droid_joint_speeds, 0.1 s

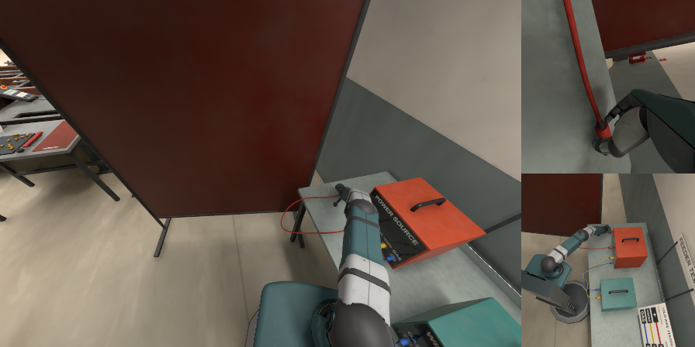R joints 15 93 43 -6 -50, 797 -214 819, 23 -54 -81, 92 39 0, 20, tips 16 22 124, 15 72 125, 6 44 74. Torso joints 797. Base. Camera 18 188 1749, 67 13 -73, 19 -98 0

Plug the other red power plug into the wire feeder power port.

[0.01, 0.01, 0.00, -0.01, 0.00, 0.79, 0.000, 0.000, 0.000, 0.000, 0.000, 0.000, 0.000, 0.000, 0.000, -0.001, 0.000, 0.000, 0.00]
